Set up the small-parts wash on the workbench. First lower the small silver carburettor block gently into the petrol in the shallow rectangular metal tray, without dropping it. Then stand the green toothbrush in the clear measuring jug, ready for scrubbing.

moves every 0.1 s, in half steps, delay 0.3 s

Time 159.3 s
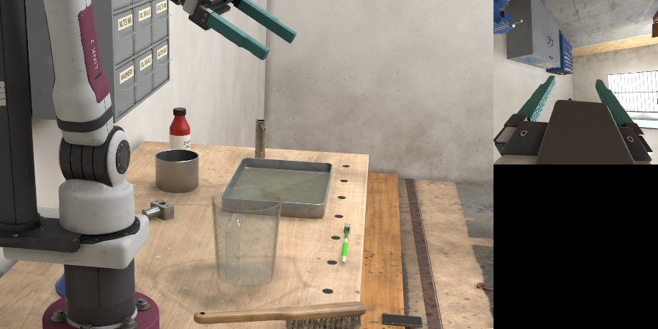C517 R517549547580547464547486587080

hold
R496508509507498502500
R490520525516494506500
R482538544528490512500
R475554564539486517500
R466566580547484521500
R460572590549484523500
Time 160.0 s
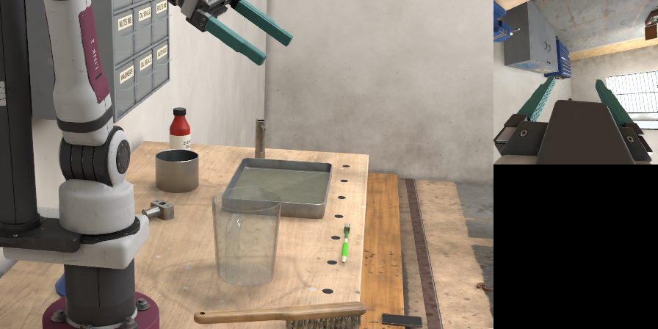C517 R515552551580552470545481587080

R458576595551484522500
R456576595549484525500
R454576596547486525500
R453576594544486526500
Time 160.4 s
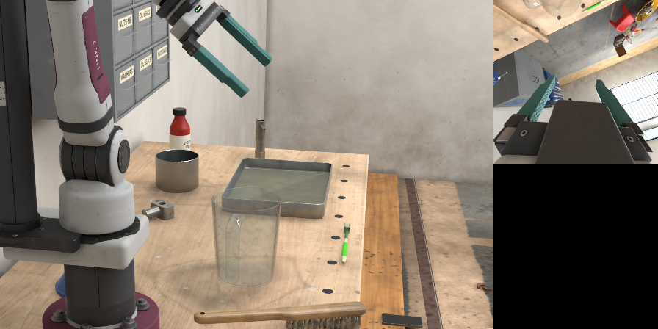C517 R508566569573568499540458581080

R454574590542486527500
R456570589540488527500
R455568585534488531500
R454568581531488535500
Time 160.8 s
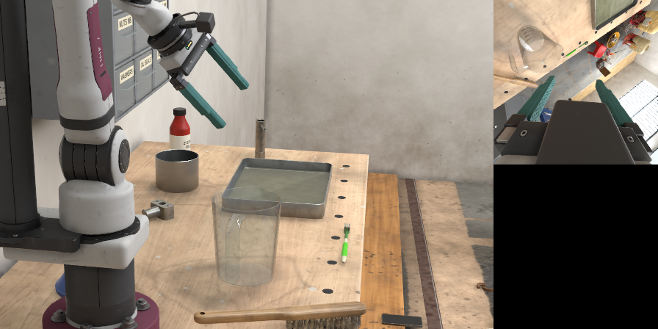C517 R498583589560575528542441568080

R453568577528488538500
R451568576523486544500
R451570578520486547500
R451568578518488547500
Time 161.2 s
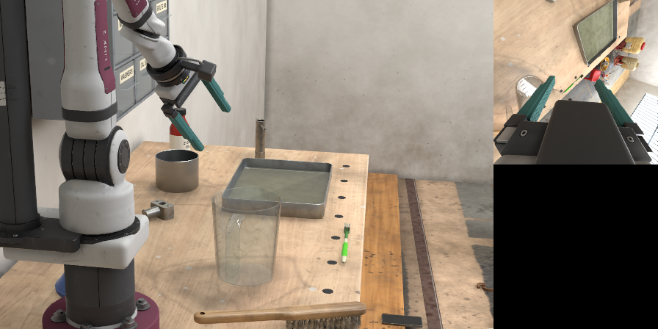C517 R489598608540577550552436556080

R450570572512488549500
R451572568506488550500
R454572565501488547500
R455570561496488544500
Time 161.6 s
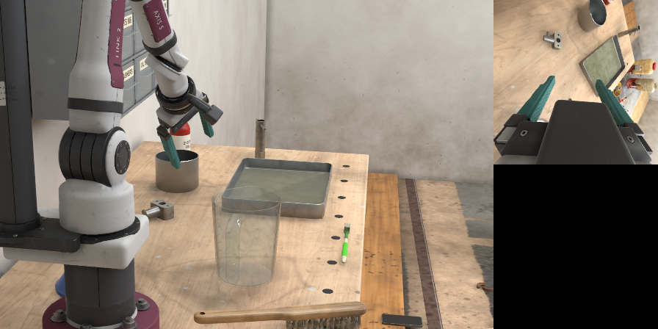C517 R479613625509578562567449554080

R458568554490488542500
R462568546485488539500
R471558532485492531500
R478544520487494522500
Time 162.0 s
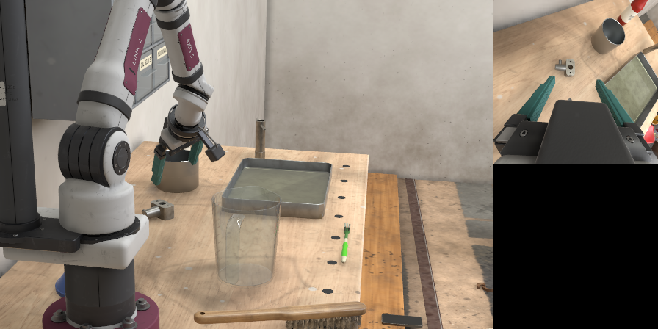C517 R470626637481577561575471559080

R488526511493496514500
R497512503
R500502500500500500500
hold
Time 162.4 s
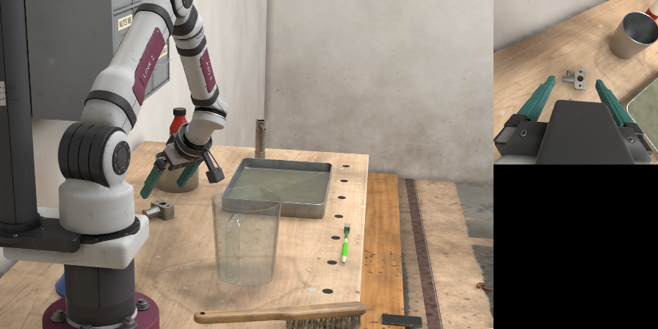C517 R462640645458576550575497567080

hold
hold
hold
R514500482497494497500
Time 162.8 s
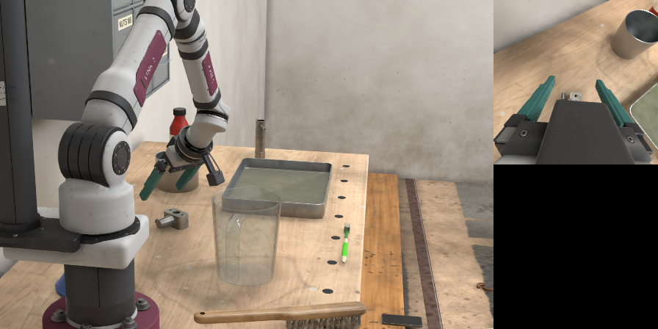C517 R462640645457576549574498567080

R527500460492488492500
R542502436486484487500
R551510422484484485500
R532532445487490489500
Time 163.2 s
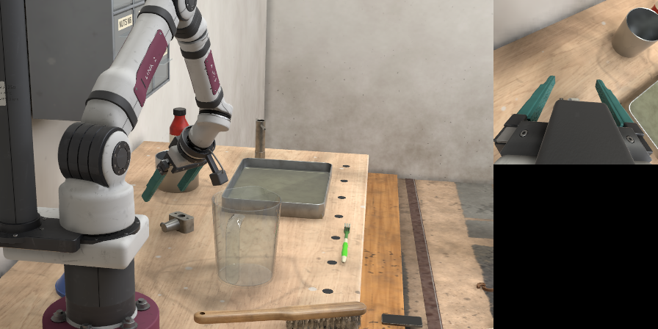C517 R464640642457577547572498569080

R507552480490496494500
R495552497
R493538504496500499500
R495524503498500499500
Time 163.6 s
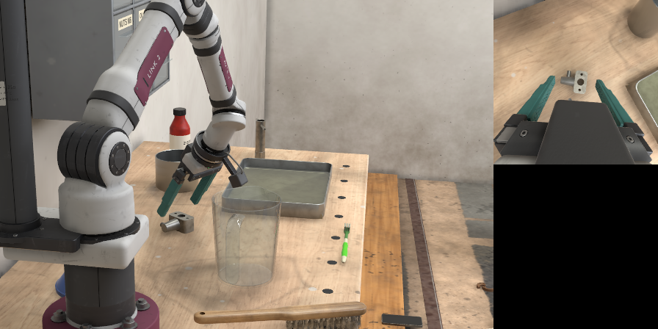C517 R472645630460584536566499575080

R497514503500500498460
R498508500500500498460
R498504500500500500460
R500500500500500500460
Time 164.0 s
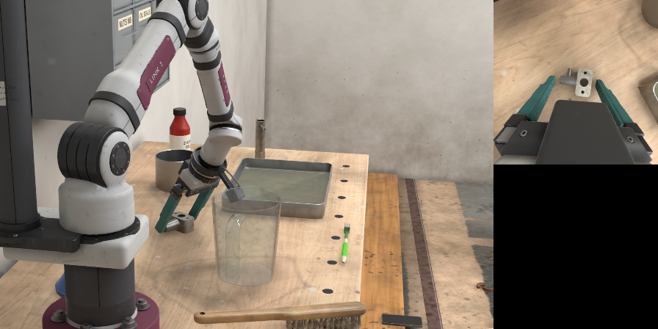C517 R470652631461586534565500576080

R500500500500500500490
R500500500500500500490
R500500500500500500490
hold
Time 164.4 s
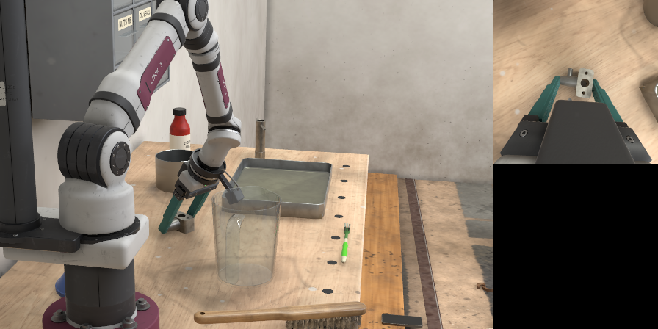C517 R470653631461586534565500576060

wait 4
R500490500
R501478504500502502500
R509456512501508506500
R522436523504516509500
R543428547507528511500
R562430569507538513500
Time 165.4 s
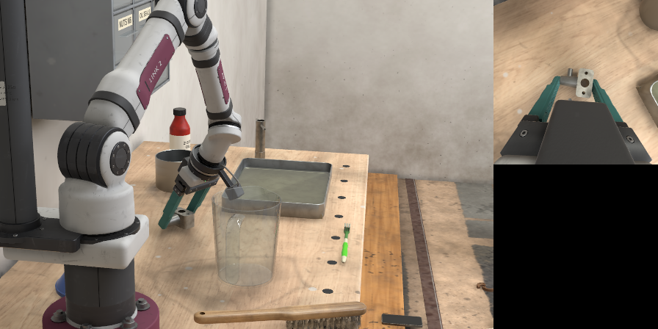C517 R471650631461585535567500575060

R578444582507544511500
R588460588508546506500
R588478589505546503500
R588490588500546500500
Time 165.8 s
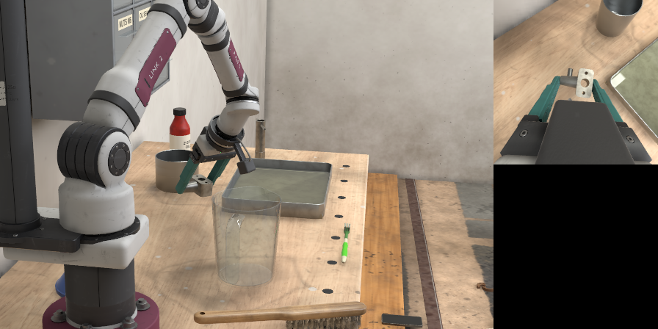C517 R481635643463581547582504557060

R583500578497542497500
R577508570496540493500
R566518560496536491500
R556526550494534491500
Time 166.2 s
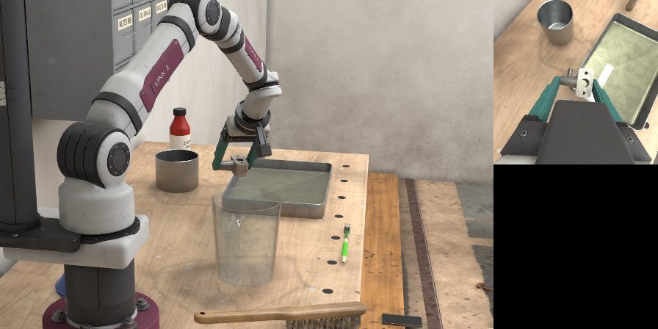C517 R500631662478580556596506528060

R540530536492528492500
R523530519492520494500
R510518508497510497500
hold
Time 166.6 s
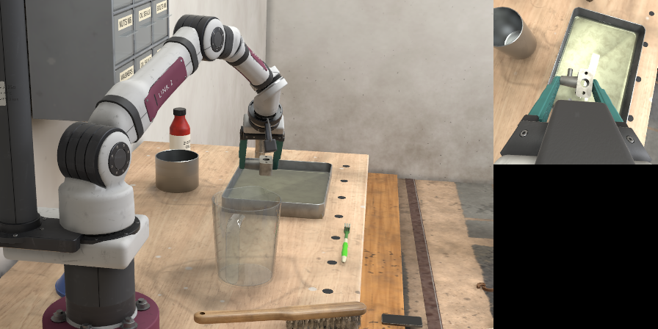C517 R513635673497584555600502503060

hold
hold
hold
R500516500
